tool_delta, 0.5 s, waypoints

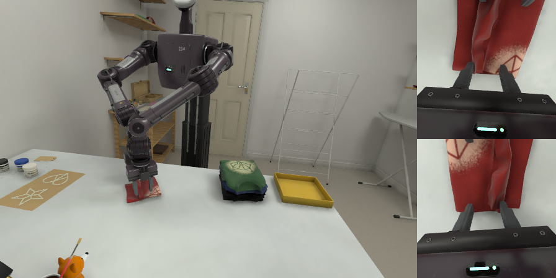R -273 511 854, 10 99 -6, -86 5 -50, 49. L -230 511 749, 0 100 10, 86 -5 50, 48. Base. Camera 548, 2 34 94, 100 -7 0

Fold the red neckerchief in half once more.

R500500500496500500500 L500499501504501500500 B500500500
